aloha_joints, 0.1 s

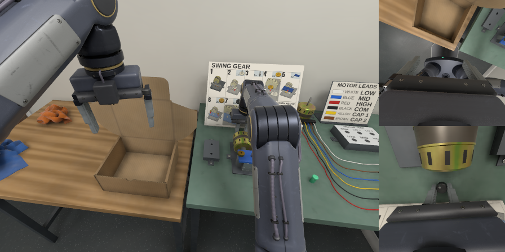R joints -11 45 -42 58 10 78 -6, 583 -350 13, 0 0 -100, 26 97 0, 26. L joints -50 19 -12 58 -13 115 33, 369 77 300, 0 0 -100, 0 -100 0, 110. Torso joints 361. Base. Camera 57 -16 535, 76 -14 -64, -18 -98 0
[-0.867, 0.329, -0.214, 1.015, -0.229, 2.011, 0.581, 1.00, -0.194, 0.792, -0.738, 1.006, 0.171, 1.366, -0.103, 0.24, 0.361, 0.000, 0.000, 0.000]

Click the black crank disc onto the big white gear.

[-0.867, 0.329, -0.214, 1.016, -0.229, 2.011, 0.581, 1.00, -0.195, 0.789, -0.738, 0.999, 0.169, 1.377, -0.102, 0.00, 0.361, 0.000, 0.000, 0.000]
